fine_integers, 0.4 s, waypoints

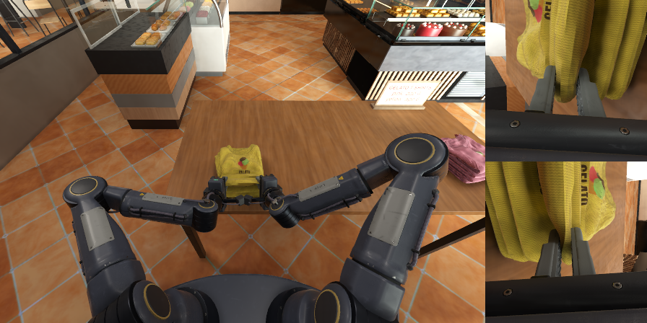R 491 -63 896, 83 24 -50, 51 2 86, 10. L 484 68 896, 85 -16 -51, -52 -3 -85, 20. Base. Head 0 49. Camera 51 0 1513, 66 0 -75, 0 -100 0
49088,-6262,89592,15142,17750,11208,972,48386,6811,89611,-15867,16823,-10642,2036,0,0,0,0,8500

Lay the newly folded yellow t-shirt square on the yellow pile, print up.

49460,-6216,90223,15130,17775,11149,3144,48739,6819,90184,-15814,16856,-10571,3149,3,12,1,25,8498
